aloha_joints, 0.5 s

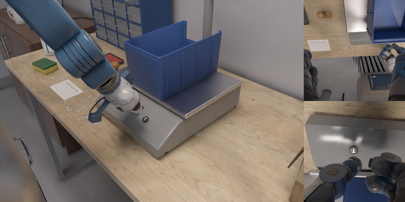R joints -65 74 -48 125 -28 -21 -18, 449 -9 111, 51 1 -86, -2 100 0, 6, tips 0 -1 114, 15 28 95, -15 27 96. L joints -11 35 -8 81 -17 67 102, 539 174 343, 0 0 -100, 0 -100 0, 115, tips 0 72 116, 15 -71 117, -15 -71 117. Torso joints 264. Camera 142 -473 508, 51 65 -56, 76 -64 -6
[-0.200, 0.607, -0.134, 1.411, -0.295, 1.177, 1.781, 1.00, 0.000, 0.072, 0.116, 0.015, -0.071, 0.117, -0.015, -0.071, 0.117, -1.135, 1.291, -0.829, 2.175, -0.492, -0.371, -0.318, 0.05, 0.000, -0.001, 0.114, 0.015, 0.028, 0.095, -0.015, 0.027, 0.096, 0.264]

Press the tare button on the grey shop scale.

[-0.200, 0.607, -0.134, 1.411, -0.295, 1.176, 1.780, 1.00, 0.000, 0.072, 0.116, 0.015, -0.071, 0.117, -0.015, -0.071, 0.117, -1.289, 1.056, -0.882, 2.348, -0.532, -0.265, -0.340, 0.05, 0.000, -0.001, 0.115, 0.015, 0.028, 0.095, -0.015, 0.027, 0.096, 0.264]
